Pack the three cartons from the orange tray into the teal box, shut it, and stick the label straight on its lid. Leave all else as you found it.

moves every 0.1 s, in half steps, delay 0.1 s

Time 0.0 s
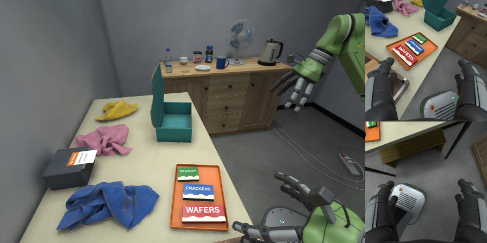C535 R595574392459591501512505599126t518426647i518574647m482574647r482426647e663566350 L541586296457557570576482562126t518574647i518426647m482426647r482574647e627561301

hold
R500494500 L500494500
R500482500e500482500 L500480500e500482500
R500464498e500466500 L500464500e500466500
R500450498e498452502 L500452498e498456500
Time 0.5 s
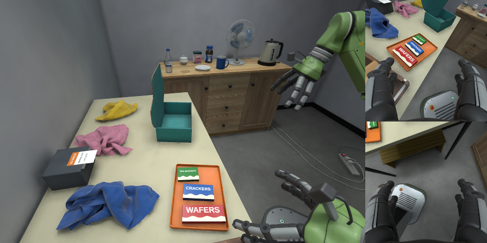C535 R595571392459591501512505599126t518426647i518574647m482574647r482426647e662565350 L541584296457557570576482562126t518574647i518426647m482426647r482574647e627560301

R500446500e498450502 L502448498e498454500
R500450500e500450500 L500450498e500452500
R502454500e500454500 L500454500e500452500
R502462500e502460498 L500462500e500456500
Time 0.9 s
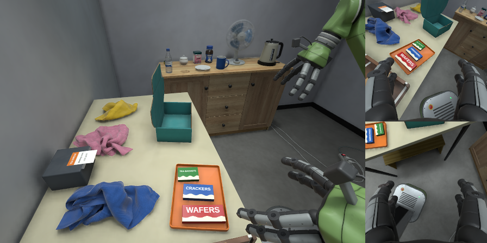C535 R595559392459591501512505599126t518426647i518574647m482574647r482426647e662552350 L541572296457557570576482562126t518574647i518426647m482426647r482574647e627548301

R500476500e502472496 L500476500e502466500
hold
hold
hold
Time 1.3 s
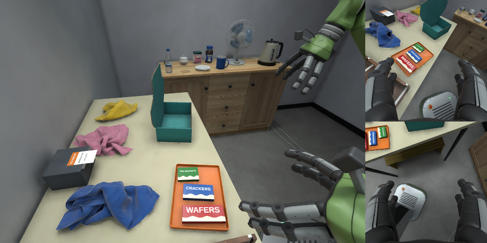C535 R595557392459591501512505599126t518426647i518574647m482574647r482426647e663549350 L541569296457557570576482562126t518574647i518426647m482426647r482574647e627543301

hold
hold
B501498502
B505491509
B512482519
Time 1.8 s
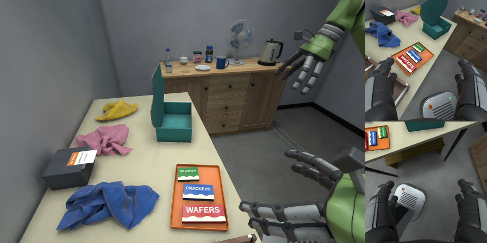C535 R594556392459591501511504599126t518426647i518574647m482574647r482426647e662549351 L541569296456557570576482563126t518574647i518426647m482426647r482574647e627543302

B518472530
B524463539
B529456547
B534450554
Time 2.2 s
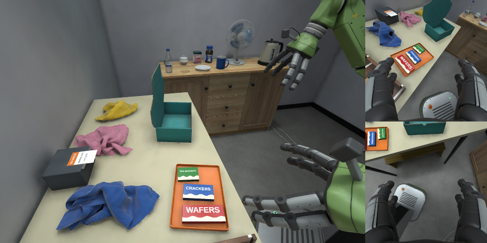C535 R587556402459591497503504600126t518426647i518574647m482574647r482426647e659549364 L543569301450557566570482569126t518574647i518426647m482426647r482574647e627543312

B537446559
B539444561
B540443562
B539444562
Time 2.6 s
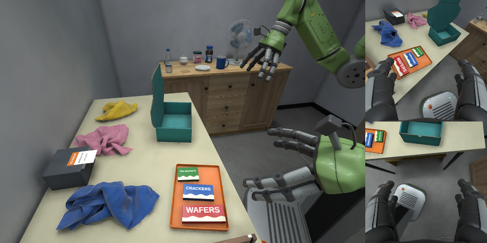C535 R570556419460591490486505599126t518426647i518574647m482574647r482426647e648549393 L543569312440557556557482580126t518574647i518426647m482426647r482574647e625543336

B537446559
B534450554
B530456548
B525463541
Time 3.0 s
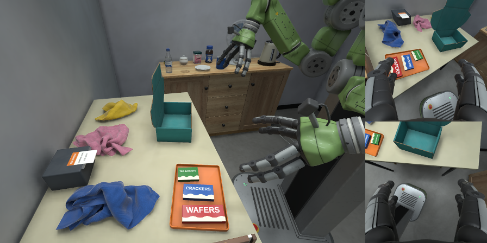C535 R550557433462591483469505595126t518426647i518574647m482574647r482426647e631549420 L542569323432557545543482588126t518574647i518426647m482426647r482574647e618543361

B519471532
B513479522
B507489512
hold
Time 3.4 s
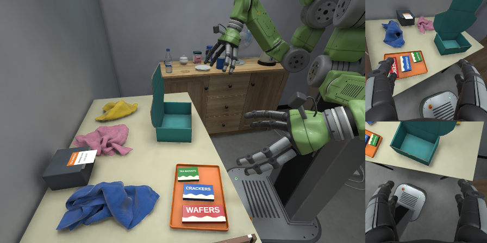C535 R539557438464591480461505592126t518426647i518574647m482574647r482426647e620549434 L540569328428557539535482592126t518574647i518426647m482426647r482574647e612543373

hold
hold
hold
hold
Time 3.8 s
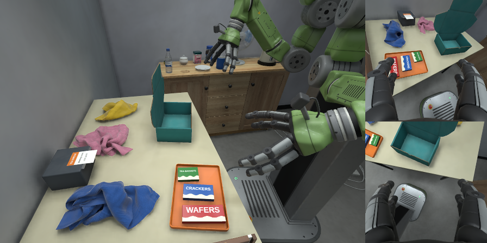C535 R540556437464591480461504592126t518426647i518574647m482574647r482426647e619549435 L541569327428557539535482592126t518574647i518426647m482426647r482574647e612543374

R494502503500496500500 L496502502498502500500t500499500i500501500m500501500r500499500
R473502507508478503500t500506500i500494500m500494500r500506500 L488510497490510497500t500495500i500505500m500505500r500495500
R451504509515456508500t500512500i500489500m500489500r500511500 L477520491481520492500i500505500m500505500r500495500
R439504509521436510500t500511500i500489500m500489500r500511500 L465528486471532489500t500496500i500505500m500505500r500495500
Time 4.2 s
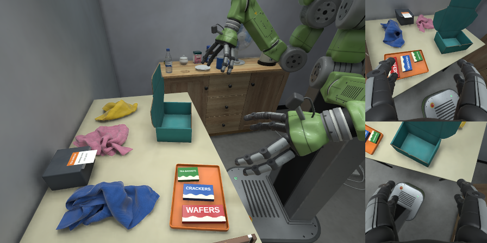C535 R534557438465591479447499585119t518433647i518567647m482567647r482433647e614548436 L538571327432562540542487590123t518570647i518430647m482430647r482570647e614545370

R439504509523424513500t500509499i500490499m500490499r500511499 L458532483467540488500t500497500i500504500m500504500r500496500
R438502511524418515500t500506500i500489500m500489500r500511500 L451532484467546488500t500497500
R440504511524416517500t500505500i500489500m500489500r500511500 L449530488469548488500t500499501i500504501m500504501r500496501
R442504512524416519500t500505500i500488500m500488500r500512500 L445524490473548489500t500492502i500514502m500514502r500486502
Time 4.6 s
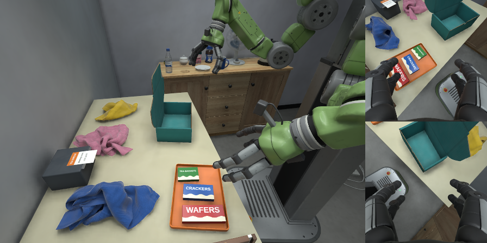C535 R521558440470592476411481541095t518443647i518554647m482554647r482447647e601545439 L529579324452576543568502573116t518566647i518435647m482435647r482565647e610550351

R444502512522416519500t500507500i500489500m500489500r500511500 L445522490477548489500t500501500i500501500m500501500r500499500
R446502512522418519500t500508500i500489500m500489500r500511500 L445520492479550490500t500495500i500508501m500508501r500492501
R449502510520418520500t500508500i500488500m500488500r500512500 L443518492483552490500t500503498i500493498m500493498r500507498
R452502511520416520500t500509500i500488500m500488500r500512500 L442520494487554488500
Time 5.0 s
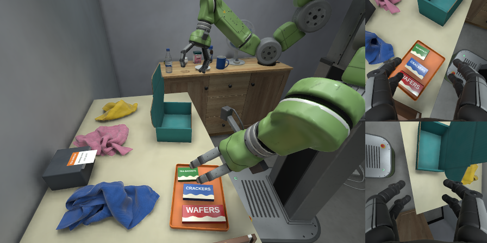C535 R511559442473592473406469488075t518451647i518542647m482542647r482459647e592542442 L519583322471585544588505548104t518562648i518442648m482442648r482558648e599551340

R452502511520416520500t500509500i500488500m500488500r500512500e460466512 L446524494491556491500t500503499e443492467
R454502511518416522500t500509500i500488500m500488500r500512500 L464536500499554494500e424490463
R457502509515416524500t500511500i500489500m500489500r500507500 L479546504507550495500e437490471
R459502509515416524500t500512500i500494500m500494500r500506500 L494546503510540497500e458494479
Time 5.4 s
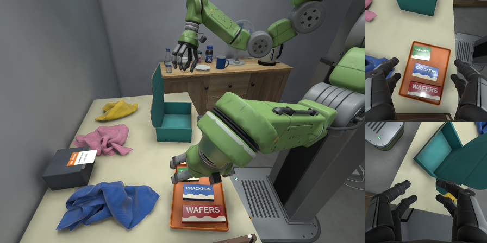C535 R501560444477592469436462433049t518462647i518527647m482527647r482473647e583536444 L510590322495588548600500510114t518565646i518435646m482435646r482565646e581548330

R461502510515418524500t500512500i500496500m500496500r500504500 L502536504508526501500e479498490
R463502508513418526500t500503500i500494499m500494499r500506499 L506520505504514502500
R465500508513416526500t500509497i500483494m500483494r500517494
R467500508513416528500t500504500i500501500m500501500r500501500
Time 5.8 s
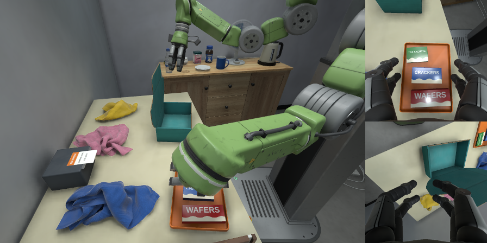C535 R491561446482592466501465406026t518475646i518517645m482517645r482482645e572530448 L510597323504585552600500492114t518565646i518435646m482435646r482565646e575548327

R469502509511418527500t500507498i500495498m500495498r500506498 L502500500
R471502507511418527500t500500502i500509503m500509503r500492503
R471500505509416529500t500499501
R475500505509416529500 L502498500502500500500
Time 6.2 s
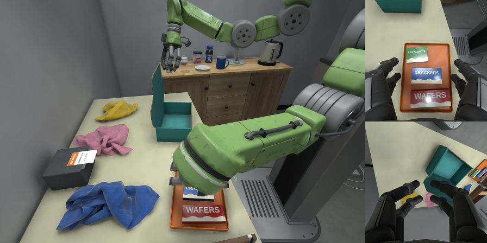C535 R485561447485592463553476419023t518479646i518518646m482518646r482483646e566527449 L510597323504585552600500493114t518565646i518435646m482435646r482565646e575548327

R477500505509418531500
R481500504507418531500i500501500m500501500
R485500504505420531500
R489500505503434527500 L502498500
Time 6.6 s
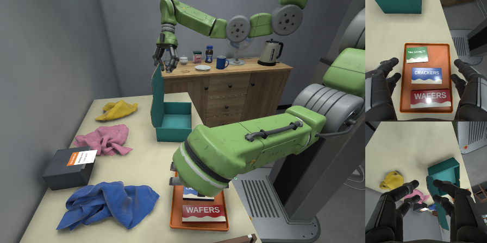C535 R480562448490591460593494464028t518478647i518522647m482522647r482479647e560522452 L510597323504585553600500493114t518565646i518435646m482435646r482565646e575548327

R492500503504450521500
R496498502503472510500
R500498500502488504500
hold
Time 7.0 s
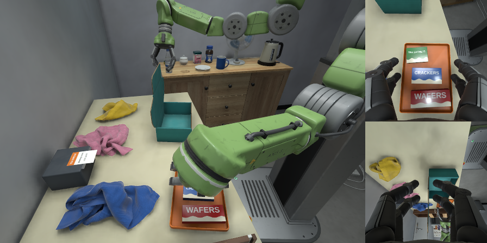C535 R479562448492590458600506494028t518478647i518522647m482522647r482479647e557519453 L510597323504585553600500493114t518565646i518435646m482435646r482565646e575548327

hold
hold
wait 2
R504498500 L504496500
R506496499
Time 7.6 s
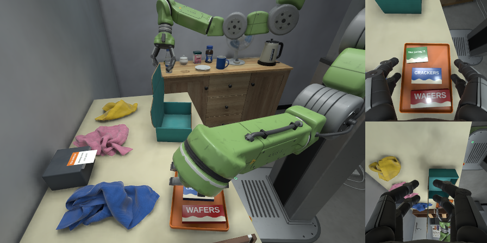C535 R479562448492591458600507494028t518478647i518522647m482522647r482479647e557519453 L510597323504585553600500493114t518565646i518435646m482435646r482565646e575548327

hold
hold
hold
L502510500t500495500i500503500m500503500r500497500
L504520500t500489500i500509500m500509500r500491500
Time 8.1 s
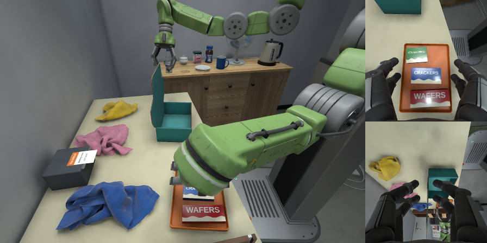C535 R479562448492591458600507494028t518478647i518522647m482522647r482479647e557519453 L510597323504585553600500493114t518565646i518435646m482435646r482565646e575548327

L504526500500498500500t500487500i500513500m500513500r500487500
L502528500i500513500m500513500r500487500
L502526500t500495500i500506500m500506500r500494500
L502522500t500497500i500504500m500504500r500496500
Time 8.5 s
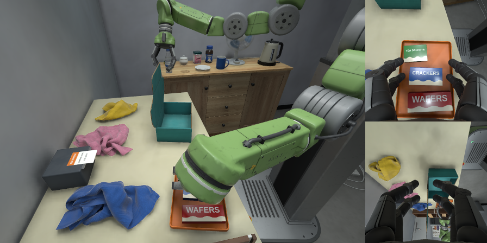C535 R479562448492591458600507494028t518478647i518522647m482522647r482479647e557519453 L510602323504585553600500493089t518552646i518448646m482448646r482552646e576549327

L502516500t500505500i500505500m500505500r500496500
L502510500t500500501i500511500m500511500r500489500
L502504500i500511500m500512500r500488500
Lt500494500i500510500m500513500r500486500
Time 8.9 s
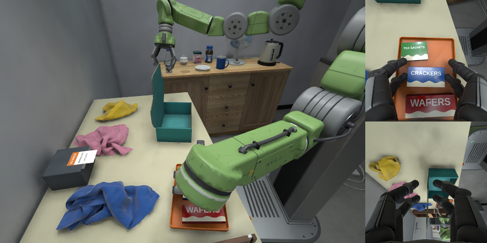C535 R479562448492591458600507494028t518478647i518522647m482522647r482479647e557519453 L510605323504585553600500493083t518553647i518455646m482452646r482549646e576550327

Lt500497499i500493500m500499500r500500501
R500500500
hold
Lm500500501
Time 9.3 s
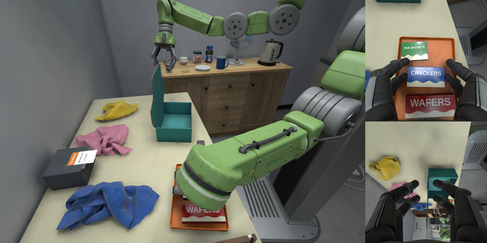C535 R479562448492591458600507494028t518478647i518522647m482522647r482479647e557519453 L510606323504585553600500493079t518549646i518454647m482451646r482549647e576550327

Lr500499500
L502496500
L502490500m500501500
L502474500m500502500
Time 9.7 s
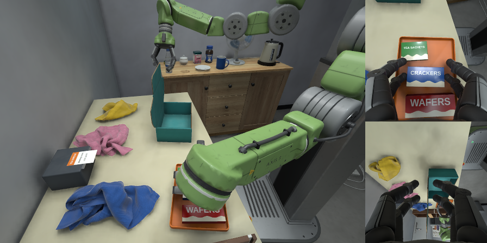C535 R479562448492591458600507494028t518478647i518522647m482522647r482479647e557519453 L510605323504585553600500493080t518549646i518452646m482450647r482549647e576550327

L502462500r500498500
L502454500m500502500
L502454500m500503500
L502470500
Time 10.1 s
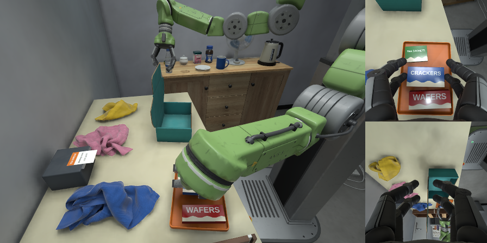C535 R479562448492591458600507494028t518478647i518522647m482522647r482479647e557519453 L510596323503585553600500494081t518549646i518452646m482450647r482549647e576548327

hold
R502498500 Lm500503500
L502498500
Lr500497500
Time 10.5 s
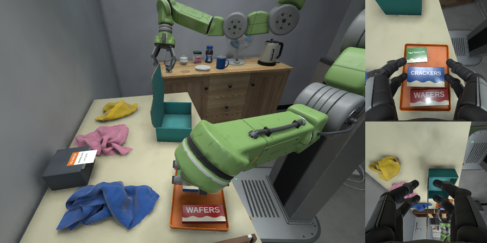C535 R479562448492591458600507494028t518478647i518522647m482522647r482479647e557519453 L510595323504585553600500493081t518549646i518452646m482451647r482549647e576547327

Lm500503500
L502498504498498500500
L496494518496490498500
L492486539492478497500m500504500
L484478567486460496500
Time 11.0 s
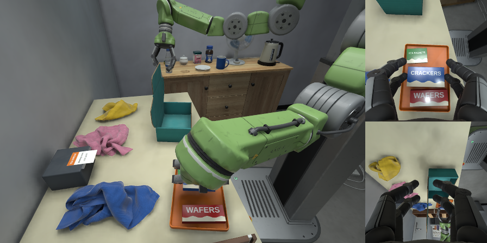C535 R479562448492591458600507494028t518478647i518522647m482522647r482479647e557519453 L510595324503585552600499496081t518549646i518452646m482451647r482549647e576547328

L478472590485446494500
L474470602484438496500r500496500
L474470608486434498500
L472472610490432501500
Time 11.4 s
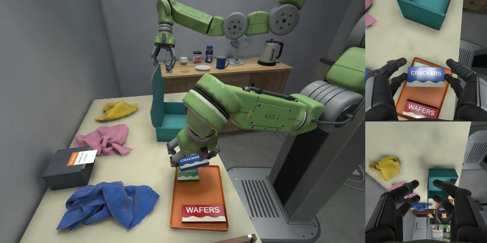C535 R479562448492591458600506494028t518478647i518522647m482522647r482479647e557519453 L504589343487591538593497537081t518549646i518452646m482451647r482549647e586550337

L472476610496432504500
L472482610497432506500
L472486610501432510500
L471490611503432512500m500504500
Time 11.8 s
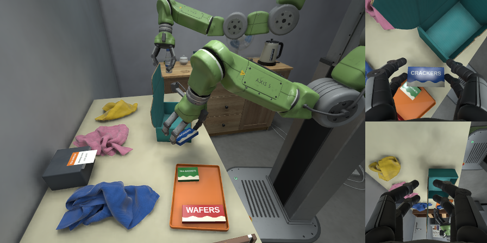C535 R479562448492591458600506494028t518478647i518522647m482522647r482479647e557519453 L498585363472593525569501572081t518549646i518452646m482451647r482549647e589550341

L473496612506432515500r500496500
L473506612508436517500
L476520606510442517500
L482544585509460513500
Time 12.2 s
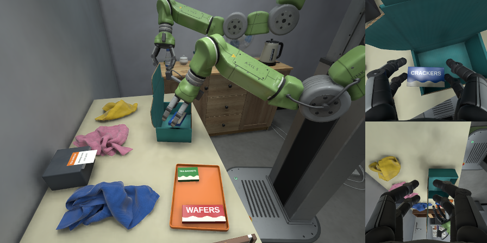C535 R479562448492591458600507494028t518478647i518522647m482522647r482479647e557519453 L492585386454588510527503596081t518549646i518452646m482451647r482549647e587550346

L493568562505478509500
L499580540502490504500e492512515
L503578527r500495500
L503562512
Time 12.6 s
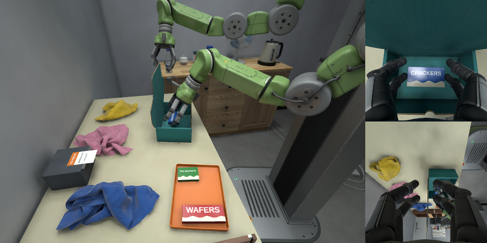C535 R479562449492590458600507494028t518478647i518522647m482522647r482479647e557519453 L489596400447585502506501600081t518549646i518452646m482451647r482549647e583550352

L502538504
L502520496m500505500
L502506496
hold
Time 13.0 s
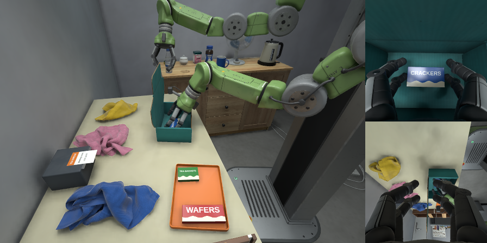C535 R479562448492590458600506494028t518478647i518522647m482522647r482479647e557520453 L489606402447585503506501600081t518549646i518452646m482451647r482549646e583551353

hold
hold
Lt500503500i500497500m500502500r500498500
L502500498500500500500t500508500i500492500m500495500r500505501
L502498498m500494500r500506501
